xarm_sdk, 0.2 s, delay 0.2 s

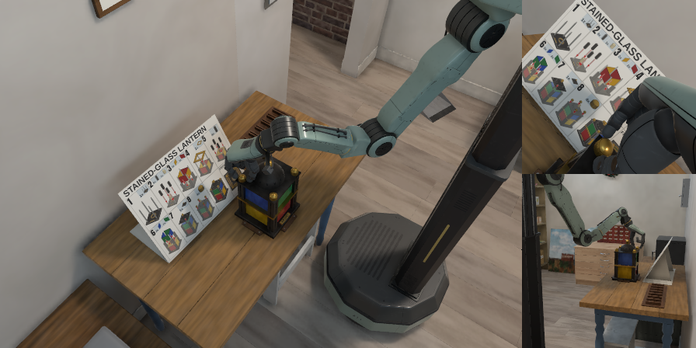R 493 471 219, 0 0 -100, 97 24 0, 15, tips 18 33 149, 23 79 150, 8 54 83, -13 50 76. Base. Camera -16 1113 1285, 34 -51 -79, -82 -57 1
arm.set_servo_cartesian([492.6, 470.9, 219.5, 180.0, 0.3, 103.8])
arm.set_gripper_position(108)
arm.move_thumb(17.6, 32.9, 148.7)
arm.move_index(23.2, 79.5, 150.0)
arm.move_middle(8.2, 53.7, 83.4)
arm.move_ring(-13.5, 49.8, 75.7)
base.move(0.0, 0.0, 0.0)

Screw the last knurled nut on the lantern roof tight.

arm.set_servo_cartesian([492.7, 470.6, 219.5, 180.0, 0.3, 103.8])
arm.set_gripper_position(0)
arm.move_thumb(3.2, 44.5, 147.9)
arm.move_index(36.9, 68.2, 149.1)
arm.move_middle(8.2, 53.7, 83.1)
arm.move_ring(-13.5, 49.8, 75.8)
base.move(-0.1, 0.0, 0.0)
